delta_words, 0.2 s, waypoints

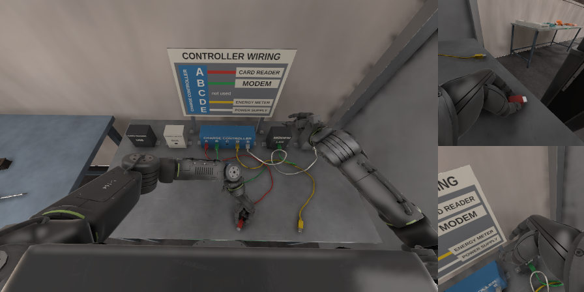R 243 400 391, -60 53 60, 70 0 71, 18, tips 13 18 105, 12 61 105, 5 36 62, -9 34 55, -18 32 50. L 84 648 101, -25 73 -64, -95 -6 31, 5, tips 13 -25 104, 13 -49 106, 5 -37 54, -8 -33 49, -18 -34 44. Base. Camera 664, 0 82 57, 100 0 0

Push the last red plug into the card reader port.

R right 0 tipaway 0 close 1t500500500i500500500m500500500r500500500l501500499 L left 7 up 18 away 3 ccw 2 close 5t503475490i505525488m500500499r500499499l500500499 B500500500
